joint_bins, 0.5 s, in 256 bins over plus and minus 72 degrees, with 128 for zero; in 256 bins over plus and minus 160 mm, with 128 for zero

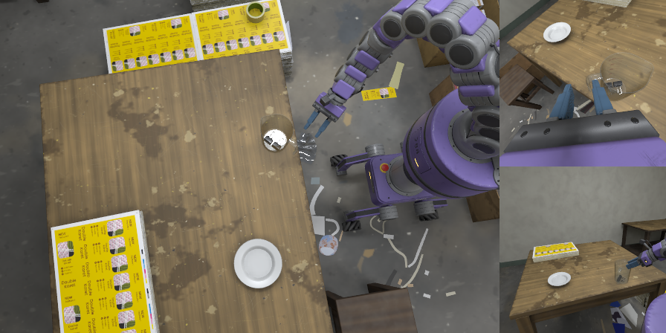R joints 36 17 10 30 73 13 13, 513 -123 204, 55 54 -64, 70 -72 0, 36. Torso joints 175. Base. Camera 782 269 1561, -3 -21 -98, -99 13 0

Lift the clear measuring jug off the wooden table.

124 130 129 127 130 128 126 98 128 128 128 128
